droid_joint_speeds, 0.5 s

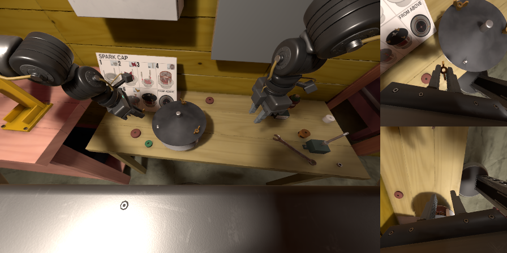R joints 129 35 -116 136 -66 20 89, 390 -229 257, 0 0 -100, -99 -16 0, 34. L joints 112 50 -111 136 -55 -5 -63, 440 209 201, 23 -35 -91, -84 -54 -1, 16. Torso joints 697. Base. Camera 119 1 618, 53 0 -85, 0 -100 0

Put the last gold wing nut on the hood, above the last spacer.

[0.00, 0.00, 0.00, 0.00, 0.00, 0.00, 0.00, 0.69, -0.14, -0.14, 0.04, 0.06, 0.07, -0.05, -0.21, 1.00, 0.000, 0.000, 0.000, 0.000]
